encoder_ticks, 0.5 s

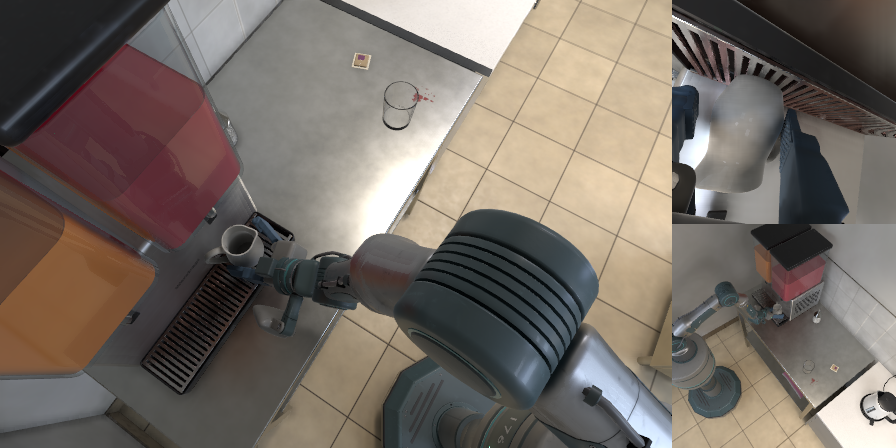R joints 7 58 106 -28 -43 9, 741 -2 77, 82 23 -53, -27 96 0, 90. Torso joints 364. Camera 466 51 842, 19 -29 -94, -85 -53 -1
2124,2711,3249,1728,1553,2150,90,364

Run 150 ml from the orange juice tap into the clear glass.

2149,2670,3363,1742,1486,2102,90,364
